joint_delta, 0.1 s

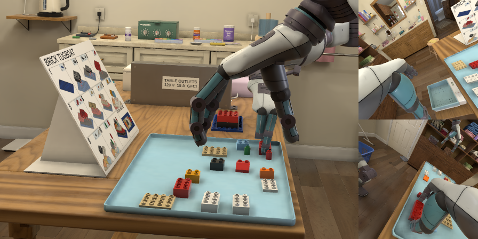R joints 132 54 -103 114 117 -53 -48, 619 -99 27, 0 1 -100, -14 99 1, 39, tips 21 17 153, 21 98 155, 9 55 93. L joints 104 98 -50 123 76 -78 46, 582 542 215, 0 0 -100, -94 -33 0, 119, tips 22 14 152, 30 -130 154, 6 -130 154. Torso joints 283. Base. Camera 458 1436 438, 24 -94 -23, -97 -26 4

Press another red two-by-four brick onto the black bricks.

R500500500500500500500483t502528495i504473495m500499496 B500500500
